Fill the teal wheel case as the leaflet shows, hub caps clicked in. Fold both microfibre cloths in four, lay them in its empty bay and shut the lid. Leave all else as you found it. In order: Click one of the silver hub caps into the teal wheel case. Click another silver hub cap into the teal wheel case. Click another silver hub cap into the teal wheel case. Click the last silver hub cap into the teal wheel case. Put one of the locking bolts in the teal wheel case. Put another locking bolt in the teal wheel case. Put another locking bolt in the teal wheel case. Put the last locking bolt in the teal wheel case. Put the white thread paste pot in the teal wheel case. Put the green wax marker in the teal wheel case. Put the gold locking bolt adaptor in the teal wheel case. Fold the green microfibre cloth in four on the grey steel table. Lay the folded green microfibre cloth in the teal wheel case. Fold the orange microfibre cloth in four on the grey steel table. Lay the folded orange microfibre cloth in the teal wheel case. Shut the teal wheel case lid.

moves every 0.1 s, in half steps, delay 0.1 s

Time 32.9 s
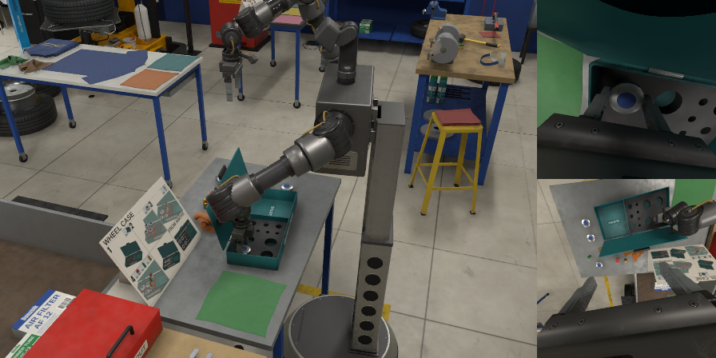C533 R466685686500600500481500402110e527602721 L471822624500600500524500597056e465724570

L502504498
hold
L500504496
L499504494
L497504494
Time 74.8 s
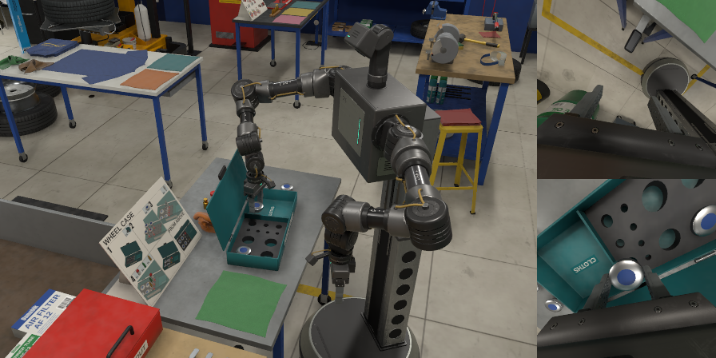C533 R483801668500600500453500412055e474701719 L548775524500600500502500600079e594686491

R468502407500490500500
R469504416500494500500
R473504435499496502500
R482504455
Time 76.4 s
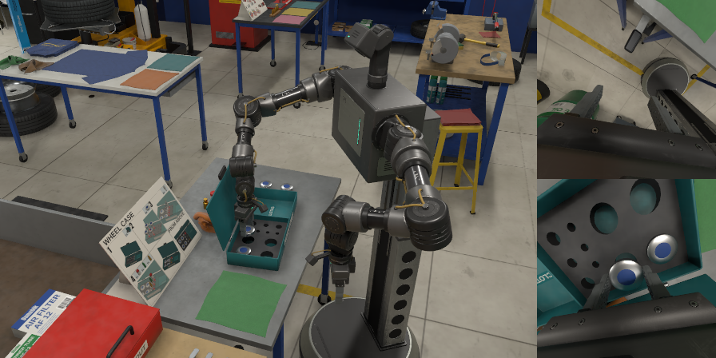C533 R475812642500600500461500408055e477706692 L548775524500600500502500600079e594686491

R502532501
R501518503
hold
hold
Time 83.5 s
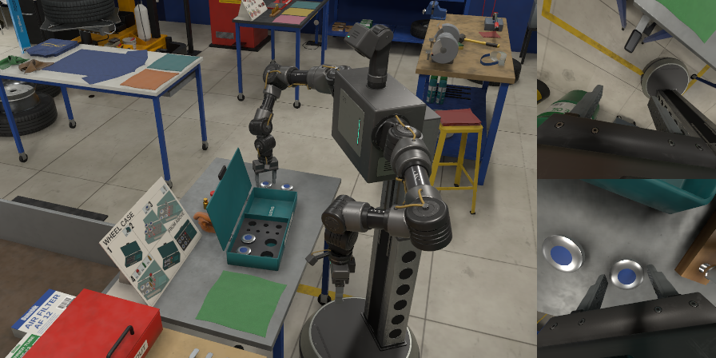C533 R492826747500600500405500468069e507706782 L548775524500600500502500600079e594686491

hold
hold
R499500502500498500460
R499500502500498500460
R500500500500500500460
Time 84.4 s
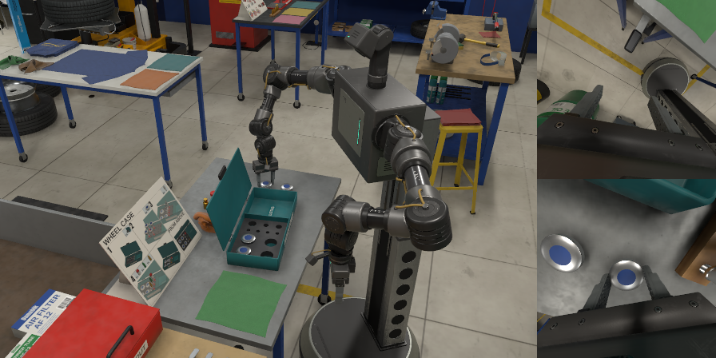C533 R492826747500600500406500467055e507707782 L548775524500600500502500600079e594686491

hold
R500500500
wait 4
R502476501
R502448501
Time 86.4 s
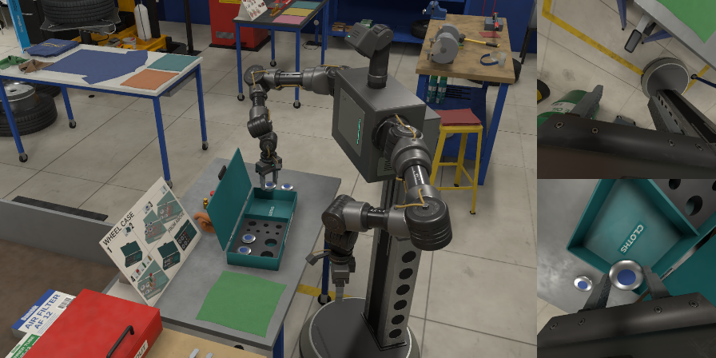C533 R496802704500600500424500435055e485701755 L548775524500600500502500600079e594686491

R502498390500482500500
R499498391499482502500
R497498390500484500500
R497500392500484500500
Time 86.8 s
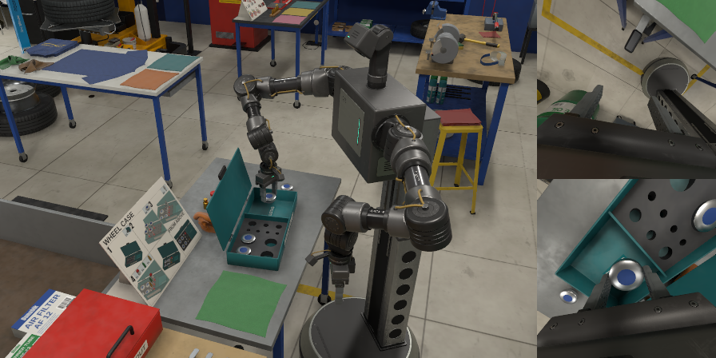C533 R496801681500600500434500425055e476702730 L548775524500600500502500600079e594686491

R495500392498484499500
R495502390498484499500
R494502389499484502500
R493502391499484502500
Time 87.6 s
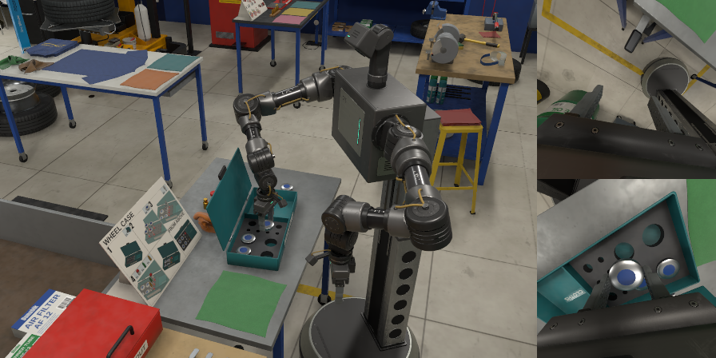C533 R494802636500600501453501412055e478703686 L548775524500600500502500600079e594686491

R494500428497490501500
R497500450499492502500
R499500474
hold
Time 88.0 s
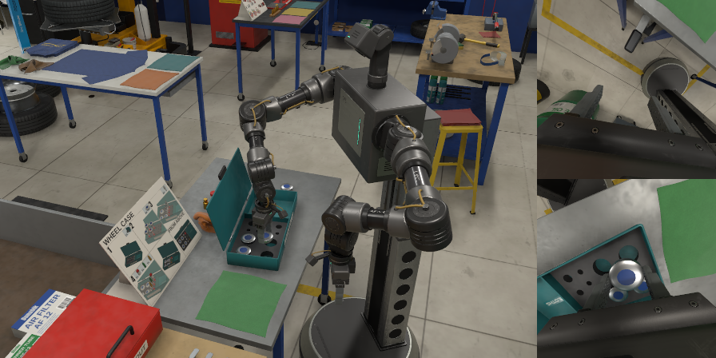C533 R493802620500600500460500408055e483703672 L548775523500600500502500600079e594686491

hold
hold
hold
R502510501500494500500
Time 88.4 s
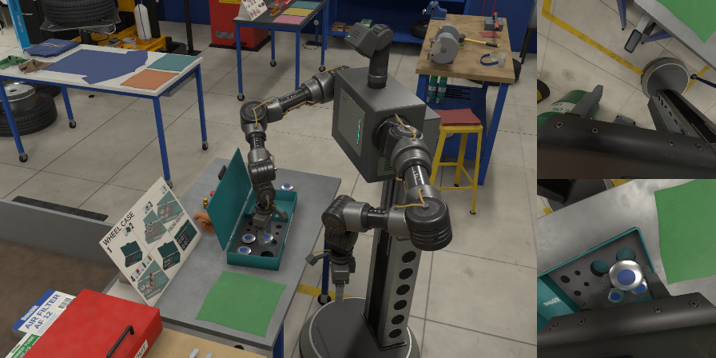C533 R493802619500600500461500408055e484703671 L548775524500600500502500600079e594686491

R504524499500488500500
R504536499498482499500
R504544499498480499500
R504550499500486500500
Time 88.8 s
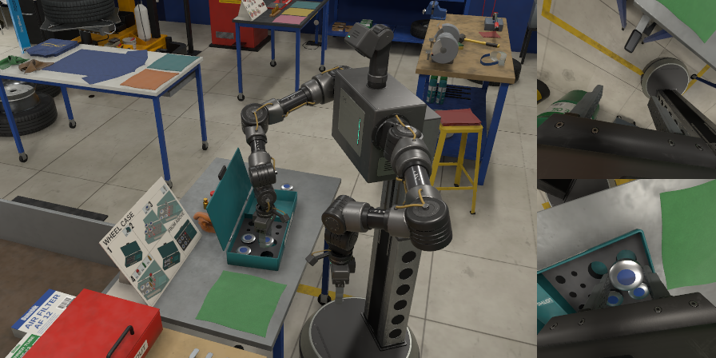C533 R493806619500600500468500405055e485705670 L548775524500600500502500600079e594686491

R502550501500494500500
R503540499
R500526500
R502512501
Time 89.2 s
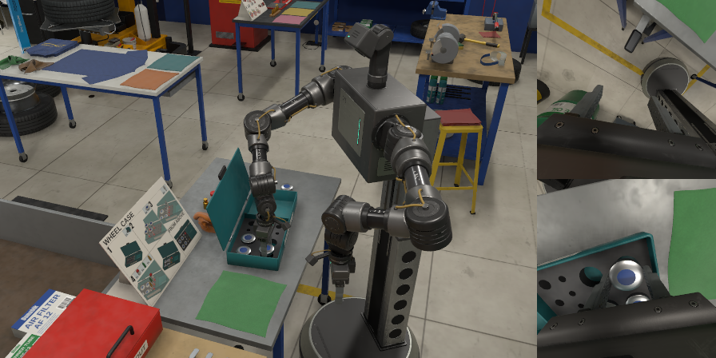C533 R494816619501600500474500403055e487712669 L548775524500600500502500600079e594686491

R499504502
R499500502
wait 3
R500502500
R500504500
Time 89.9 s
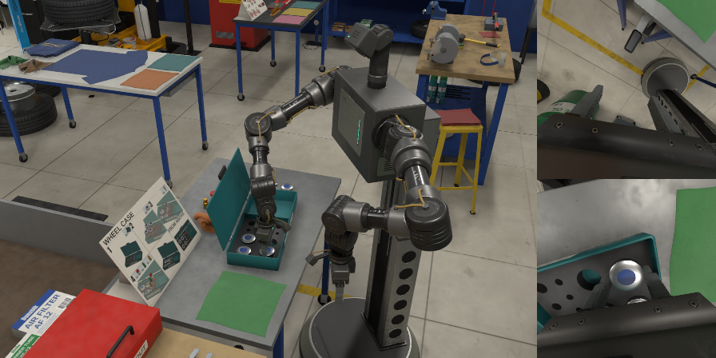C533 R494818619500600500474500403055e488713668 L548775524500600500502500600079e594686491

R500506500
R500506500
R502506501
R501506503
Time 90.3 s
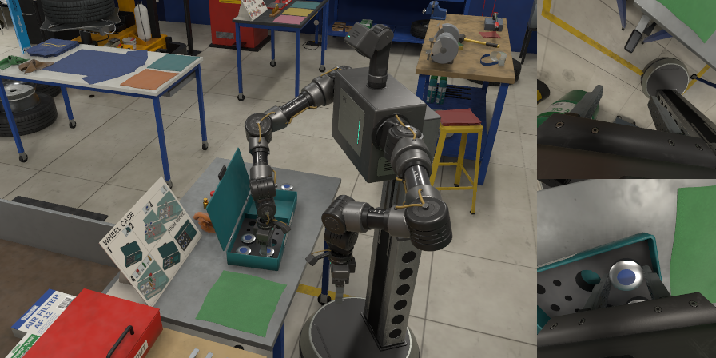C533 R494819618500600500474500404055e488714668 L548775524500600500502500600079e594686491

R499506502
R500506500
R500506500502498501500
R500506500
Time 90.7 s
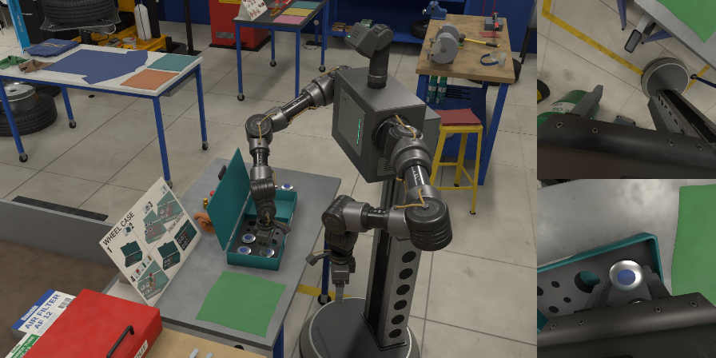C533 R494820619500600500474500403055e489715668 L548775524500600500502500600079e594686491

R500506500
R500506500
R500508500
R500510500
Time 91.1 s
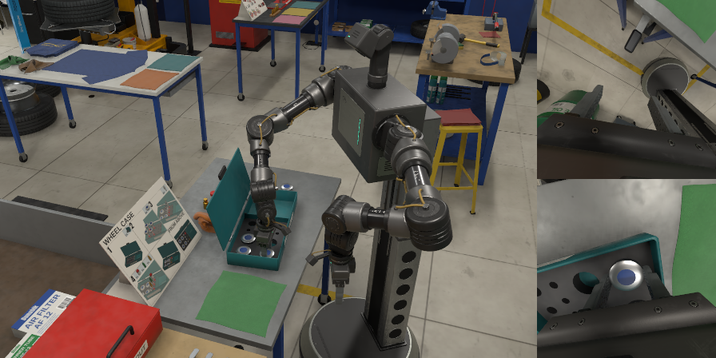C533 R494821619500600500475500403055e489715667 L548775524500600500502500600079e594686491

R500500500
hold
hold
hold
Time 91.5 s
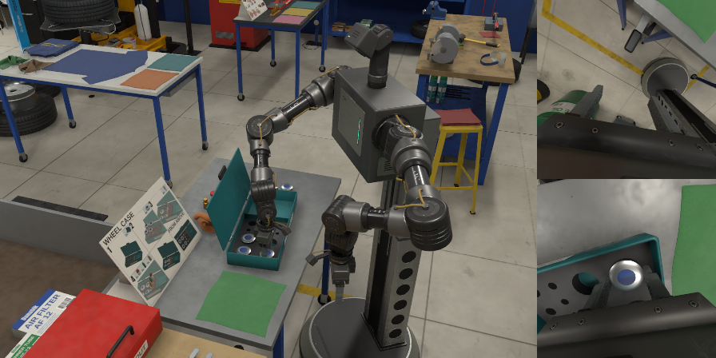C533 R494821618500600499475499403055e489715668 L548775524500600500502500600079e594686491

hold
hold
R499498502502500501510
R499498502502500501508
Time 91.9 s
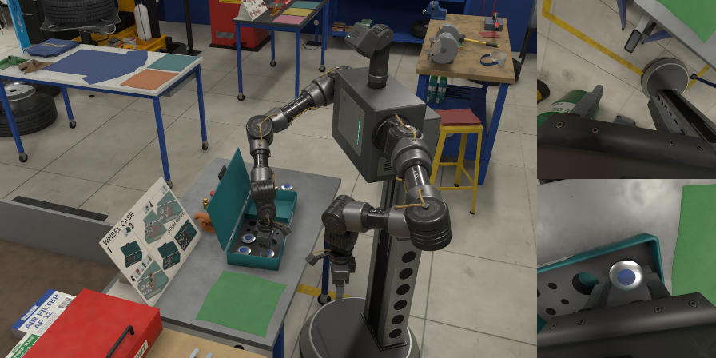C533 R494821618500600500475500403055e489715668 L548775524500600500502500600079e594686491

hold
hold
R503500499
hold
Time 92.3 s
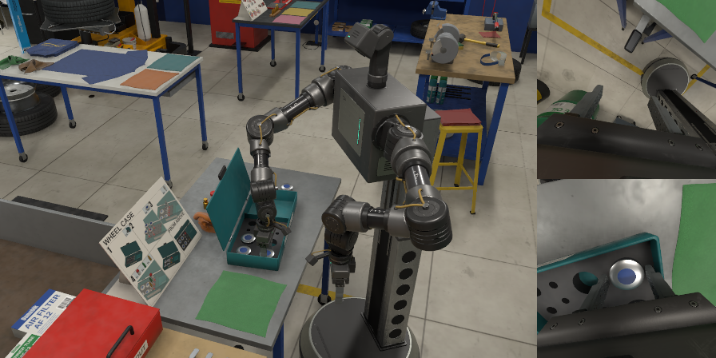C533 R494821619500600500475500403063e489715667 L548775524500600500502500600079e594686491

hold
hold
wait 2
R499476502
R499452504498502499500
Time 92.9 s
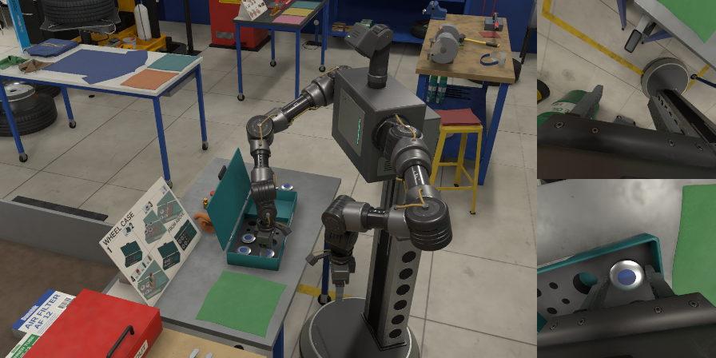C533 R494821619500600500475500403063e489715667 L548775524500600500502500600079e594686491

R500434523498506499500
R502432548501512498504
R505448574501516498500
R508468594501520498507
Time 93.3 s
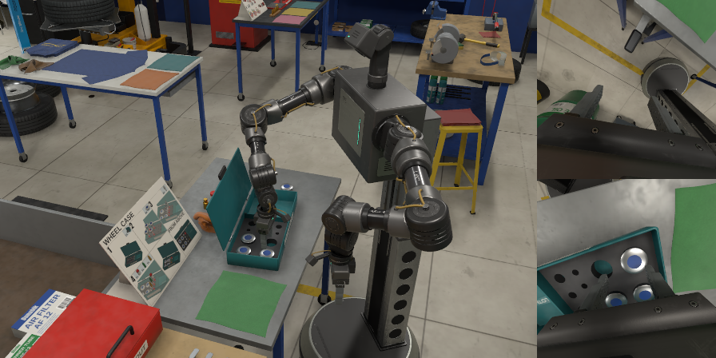C533 R494808625500600500469500405066e484707674 L548775523500600500502500600079e594686491

R511484604501522498500
R510486606500524500500
R513490605500524500500
R515494605501524498500
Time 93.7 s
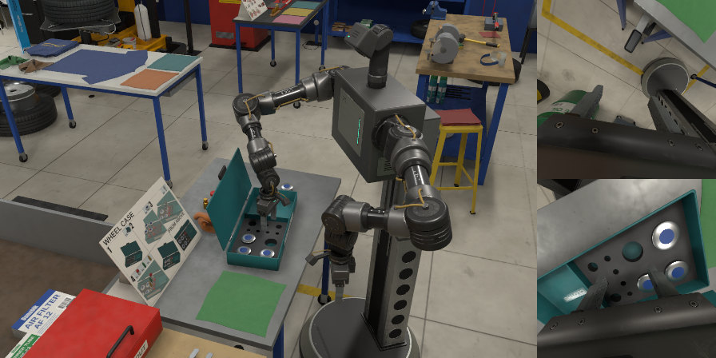C533 R496804646500600499454499411070e477704692 L548775524500600500502500600079e594686491

R517498604501524498500
R519500605502524501500
R520500603502524501500
R518500602501524498500
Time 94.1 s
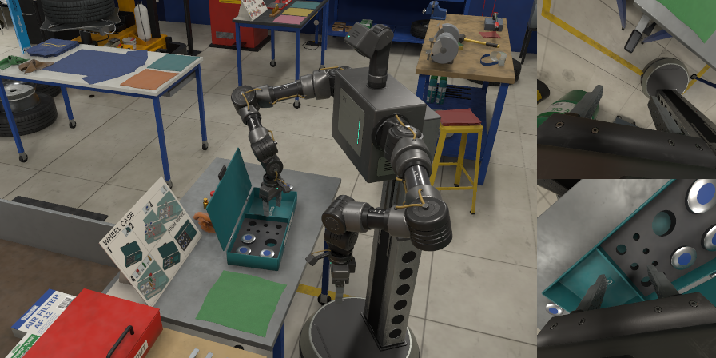C533 R500803668500600500440500420070e475704712 L548775524500600500502500600079e594686491

R518500602501524498500
R519502605500524500500
R519502605500524500500e527496608
R519500605500524500500e536492607
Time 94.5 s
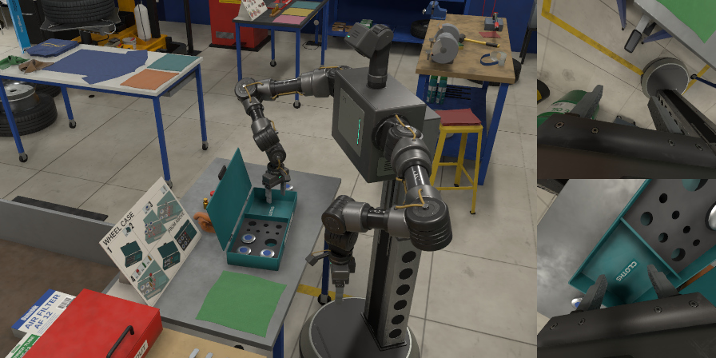C533 R504803689500600499427500432070e477705734 L548775524500600500502500600079e594686491

R518500602501524498500
R520500603501524498500
R518502602500526500500
R521504601500524500500
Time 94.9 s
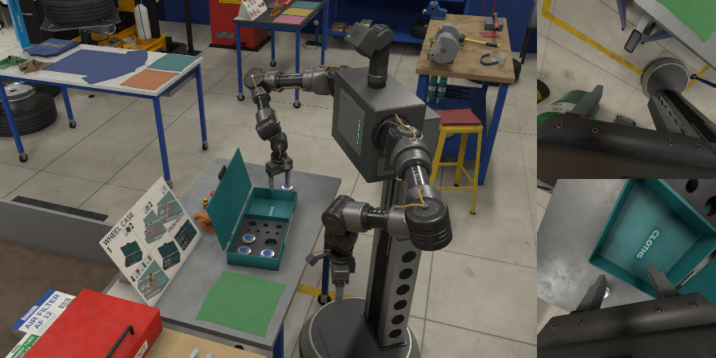C533 R508803710501600499416500446070e487703758 L548775524500600500502500600079e594686491

R523514602502524501500e594504615
R525526596502522501500e594504598
R525540584500518500500
R525548566500514500500
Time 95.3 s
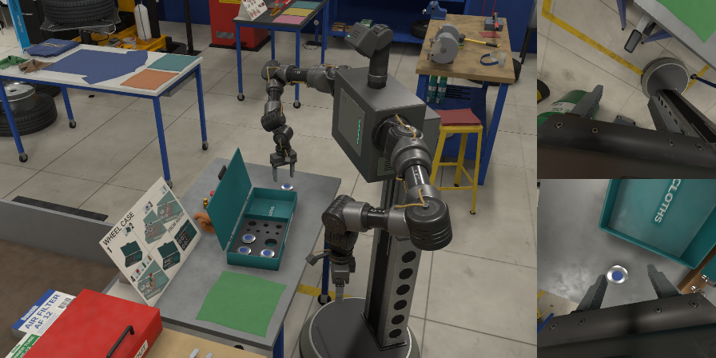C533 R513807731500600500408500461070e505703781 L548774524500600500502500600079e594686491

R520546550500510500500
R514534533500508500500
R507518515
hold
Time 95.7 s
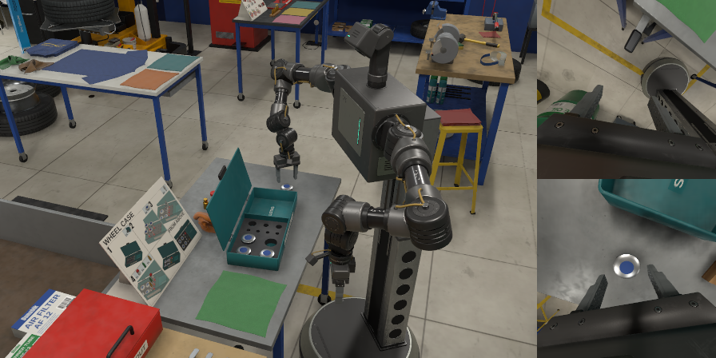C533 R517816740501600500405501468070e515705788 L548775524500600500502500600079e594686491

R500500500
hold
hold
R500510500
R497524501
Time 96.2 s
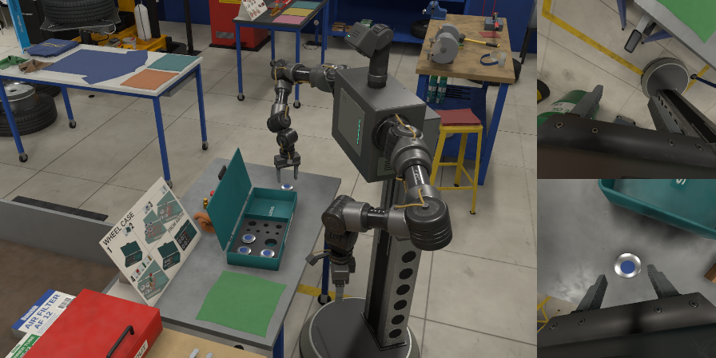C533 R517816740501600500405500468070e516705789 L548775524500600500502500600079e594686491

R497538501
R497544501499498502500
R499538502
R500526500
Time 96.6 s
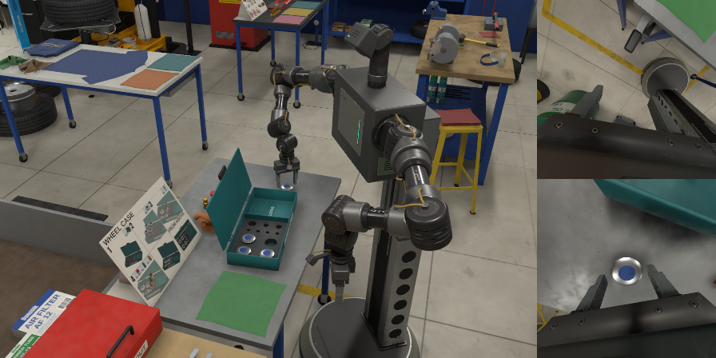C533 R516824740500600500406500467070e514709787 L548775524500600500502500600079e594686491

R500512500
hold
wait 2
R500500500500500500460
R500500500500500500460
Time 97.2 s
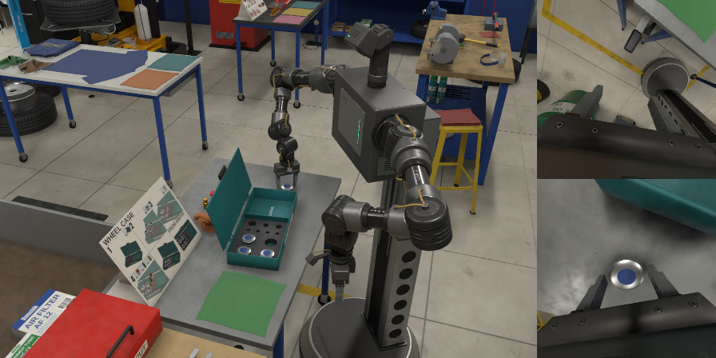C533 R516826741500600500406500467070e514711786 L548775524500600500502500600079e594686491

R500500500500500500460
R500500500500500500460
R500500500500500500490
R502500501500500500490
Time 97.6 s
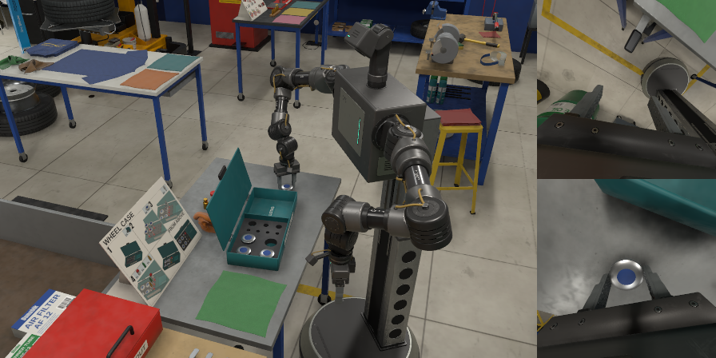C533 R516826741500600500406500467056e514711786 L548775524500600500502500600079e594686491

R502500501500500500490
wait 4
R500476500
R499448497500502500500
R496420492
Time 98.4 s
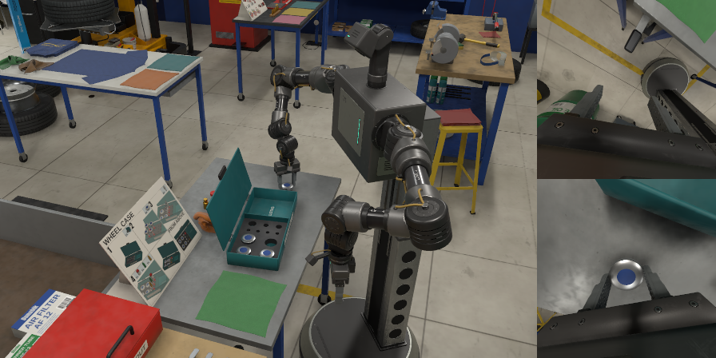C533 R516823741500600500406500467055e515710787 L548775524500600500502500600079e594686491

R496408482503498499500
R491418454503488499500e459472479
R482442427503476499500
R475466406503470499500
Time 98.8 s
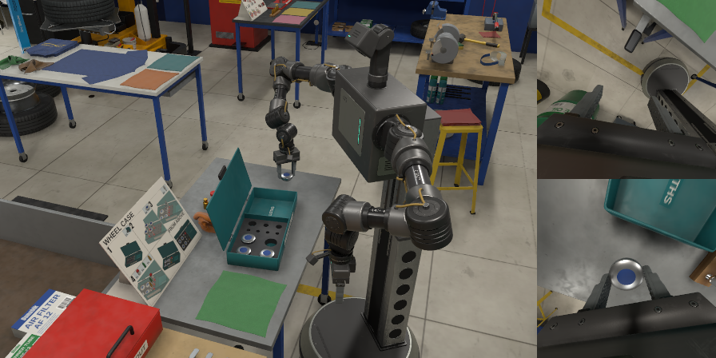C533 R515807734500600500407500463055e514702788 L548774524500600500502500600079e594686491

R473480394501468498500
R474488390500468500500
R478490392500468500500e412508374
R480492393500470500500e425506373
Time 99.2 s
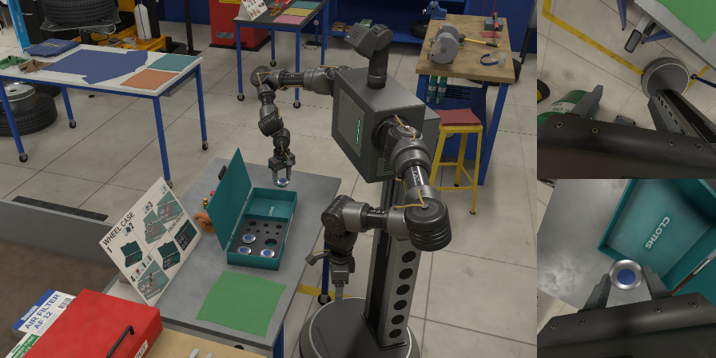C533 R510803713500600500418500443055e493705768 L548775524500600500502500600079e594686491

R478494392500470500500e440506374
R480498393500472500500e451504378
R480498391500474500500e460502381
R480500391498474499500e472498383
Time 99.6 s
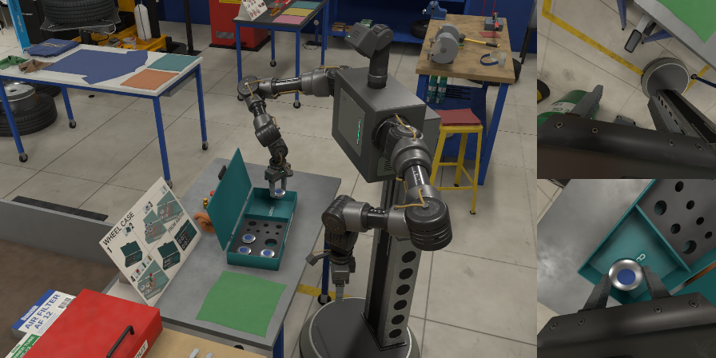C533 R505802691500600501432501427055e480706742 L548775524500600500502500600079e594686491

R482502391498474499500e480498391
R482504391499476502500e488504393
R481502393499476502500e496508399
R482504391500476500500e500502400
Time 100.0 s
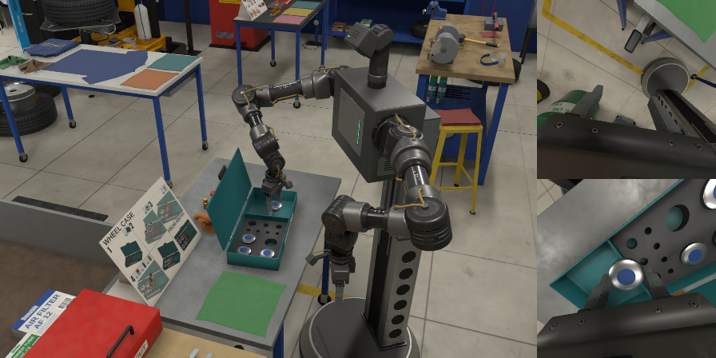C533 R501802668500600501446501416055e475706718 L548775524500600500502500600079e594686491

R483504394500478500500
R484504396497478501500
R485502407497480501500
R487502429500484500500
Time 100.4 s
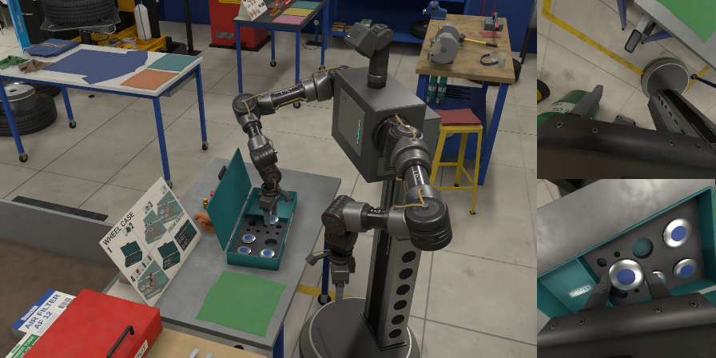C533 R498803646500600500461500408055e476707698 L548775524500600500502500600079e594686491

R492500450500490500500
R496500475
R498500493497498501500
hold
